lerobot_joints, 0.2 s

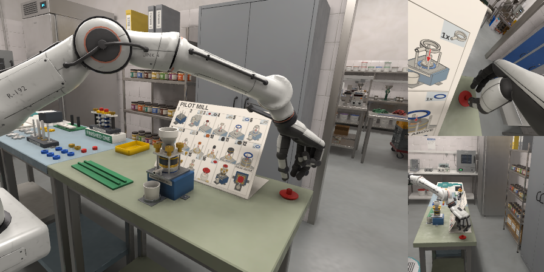R joints 37 50 57 -3 42 -24, 748 -472 82, 1 0 -100, 87 -49 1, 26, tips 21 43 177, 33 90 178, 9 90 178, -14 57 94, -30 56 84. Torso joints 514. Base. Camera 3 -631 371, 80 55 -25, 57 -82 5
{"j1.pos": 37.2, "j2.pos": 49.7, "j3.pos": 56.8, "j4.pos": -2.5, "j5.pos": 42.2, "j6.pos": -24.1, "grip.pos": 19, "thumb_x.pos": 21.0, "thumb_y.pos": 42.8, "thumb_z.pos": 176.6, "index_x.pos": 33.3, "index_y.pos": 89.7, "index_z.pos": 178.2, "middle_x.pos": 8.7, "middle_y.pos": 90.0, "middle_z.pos": 177.7, "ring_x.pos": -14.0, "ring_y.pos": 57.3, "ring_z.pos": 93.9, "little_x.pos": -30.0, "little_y.pos": 55.7, "little_z.pos": 84.4, "t1.pos": 513.9, "forward.pos": 0.0, "left.pos": 0.0, "turn_left.pos": 0.0}

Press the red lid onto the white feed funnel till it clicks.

{"j1.pos": 37.2, "j2.pos": 50.5, "j3.pos": 57.4, "j4.pos": -1.8, "j5.pos": 40.7, "j6.pos": -24.0, "grip.pos": 19, "thumb_x.pos": 21.2, "thumb_y.pos": 42.5, "thumb_z.pos": 176.2, "index_x.pos": 33.4, "index_y.pos": 89.5, "index_z.pos": 178.4, "middle_x.pos": 9.2, "middle_y.pos": 89.9, "middle_z.pos": 177.5, "ring_x.pos": -14.3, "ring_y.pos": 57.1, "ring_z.pos": 94.3, "little_x.pos": -29.5, "little_y.pos": 55.7, "little_z.pos": 84.4, "t1.pos": 513.9, "forward.pos": 0.0, "left.pos": 0.0, "turn_left.pos": 0.0}
